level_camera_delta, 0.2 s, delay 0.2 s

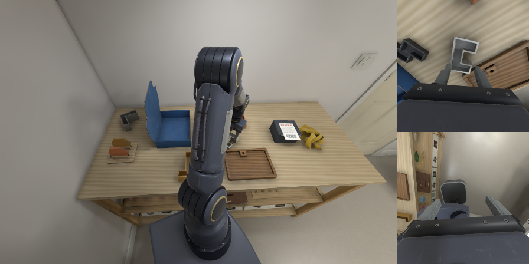R 470 306 -110, 0 100 0, 36 0 -93, 110. L 163 625 505, 0 100 0, 83 0 -56, 57. Base. Head 69 50. Camera 1569, 0 77 64, 100 0 0

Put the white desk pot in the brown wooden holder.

R500500500 L494511525500514500500 B500500500
